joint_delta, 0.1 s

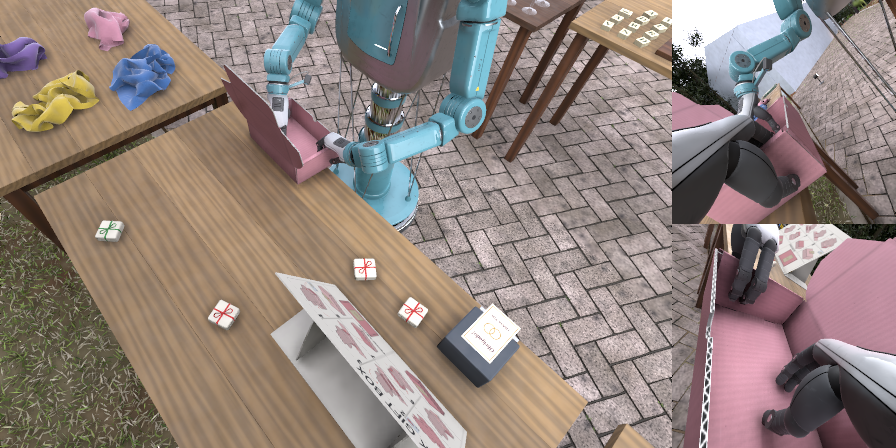R joints 18 12 -37 94 24 -61 -10, 432 -40 798, 1 0 -100, 70 71 1, 36, tips 14 21 124, 21 72 126, 4 72 125. L joints 12 20 -15 88 78 -76 -81, 380 122 812, 2 -35 -94, -6 93 -35, 11, tips 16 -35 122, 21 -60 124, 4 -62 124. Torso joints 368. Base. Camera 920 717 1669, -39 -39 -83, -75 65 4

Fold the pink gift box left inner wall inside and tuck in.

R492501498482501522493502t504499501i500501500m500500500 L512502471531444504559489t505474488i499512495m500505498 B500500500
